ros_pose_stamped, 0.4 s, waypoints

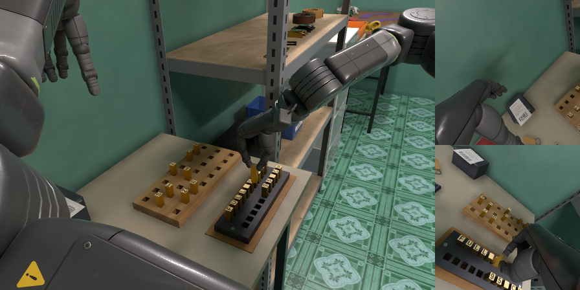R 478 -113 891, 2 0 -100, 98 19 2, 2, tips 15 34 124, 16 57 125, 7 45 63, -10 42 56, -22 41 51. L 620 161 1133, 0 0 -100, -100 0 0, 96, tips 15 12 123, 21 -106 124, 4 -106 125, -13 -107 122, -28 -104 102. Base. Camera 139 345 1283, 60 -61 -51, -73 -68 -5
right_pose: {position: {x: 0.4784, y: -0.1126, z: 0.8906}, orientation: {x: 0.634, y: 0.773, z: 0.007, w: 0.007}}
right_gripper: {position: 0.0021}
right_thumb: {thumb_x: 0.0152, thumb_y: 0.0340, thumb_z: 0.1239}
right_index: {index_x: 0.0159, index_y: 0.0571, index_z: 0.1253}
right_middle: {middle_x: 0.0067, middle_y: 0.0451, middle_z: 0.0625}
right_ring: {ring_x: -0.0103, ring_y: 0.0415, ring_z: 0.0564}
right_little: {little_x: -0.0218, little_y: 0.0412, little_z: 0.0511}
left_pose: {position: {x: 0.6197, y: 0.1608, z: 1.1330}, orientation: {x: 0.707, y: -0.707, z: -0.001, w: 0.001}}
left_gripper: {position: 0.0960}
left_thumb: {thumb_x: 0.0151, thumb_y: 0.0120, thumb_z: 0.1231}
left_index: {index_x: 0.0211, index_y: -0.1057, index_z: 0.1242}
left_middle: {middle_x: 0.0040, middle_y: -0.1062, middle_z: 0.1253}
left_ring: {ring_x: -0.0125, ring_y: -0.1069, ring_z: 0.1215}
left_little: {little_x: -0.0281, little_y: -0.1044, little_z: 0.1022}
base: {forward: 0.0000, left: 0.0000, turn_left: 0.000}

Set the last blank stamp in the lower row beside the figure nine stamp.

right_pose: {position: {x: 0.4524, y: -0.1074, z: 0.8690}, orientation: {x: 0.628, y: 0.778, z: 0.000, w: -0.001}}
right_gripper: {position: 0.0000}
right_thumb: {thumb_x: 0.0169, thumb_y: 0.0451, thumb_z: 0.1205}
right_index: {index_x: 0.0179, index_y: 0.0470, index_z: 0.1220}
right_middle: {middle_x: 0.0066, middle_y: 0.0451, middle_z: 0.0623}
right_ring: {ring_x: -0.0102, ring_y: 0.0435, ring_z: 0.0555}
right_little: {little_x: -0.0211, little_y: 0.0403, little_z: 0.0518}
left_pose: {position: {x: 0.6202, y: 0.1614, z: 1.1328}, orientation: {x: 0.707, y: -0.707, z: -0.001, w: 0.000}}
base: {forward: -0.0002, left: -0.0002, turn_left: 0.000}
